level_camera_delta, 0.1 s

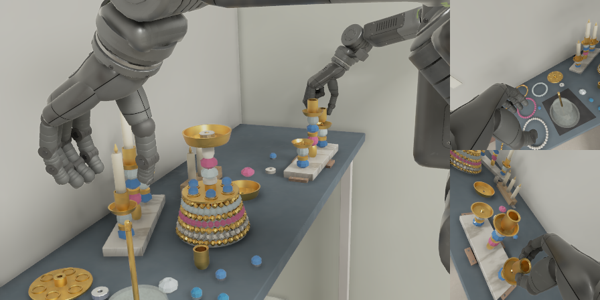R 261 390 1475, 0 100 0, -100 0 -7, 22, tips 15 28 124, 24 65 125, 7 65 125, -10 42 56, -22 41 51. L -119 181 500, 8 98 18, 91 1 -41, 47, tips 15 -16 124, 21 -78 126, 4 -78 125, -12 -78 122, -27 -80 109. Base. Camera 518, -2 32 95, 100 5 0

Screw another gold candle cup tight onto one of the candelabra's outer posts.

R501505499500500500485t501514496i499493498m500493497r500500500l500500500 L500500500500500500501t500500500i500500500m500500500r500500500l500500500 B500500500
